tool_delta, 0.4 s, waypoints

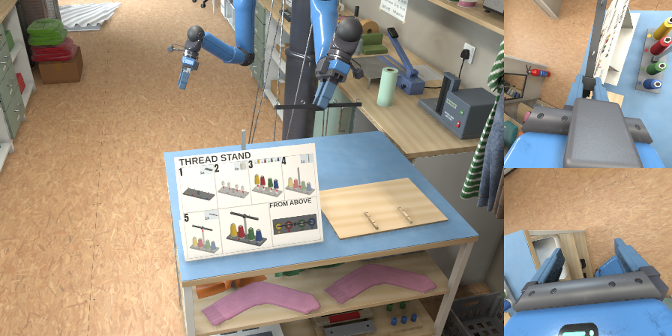R -296 833 1955, -29 91 -29, -18 24 95, 94. L 204 580 1237, -36 78 -51, -31 42 85, 22. Base. Camera 1836, 1 54 84, 100 -2 0

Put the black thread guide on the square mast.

R500500500 L617577512489506491478 B500500500
